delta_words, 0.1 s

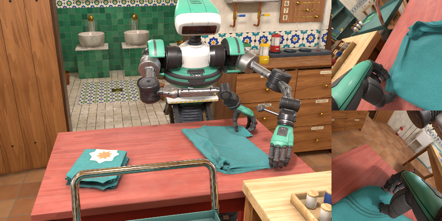R 343 624 1363, 0 100 -1, 96 0 28, 38, tips 15 20 124, 21 73 125, 4 73 125, -13 74 122, -28 76 109. L 401 626 1072, 0 100 0, 47 0 89, 36, tips 15 -21 124, 21 -72 125, 4 -73 125, -13 -72 121, -28 -75 109. Base. Camera 644, -1 36 93, 100 1 0

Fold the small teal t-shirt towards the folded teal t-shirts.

R down 4 away 1 close 1t500500500i500500500r500501500l500500500 L down 4 near 1 close 8t500493499i500504499m500502500r500505500l500506500 B500500500
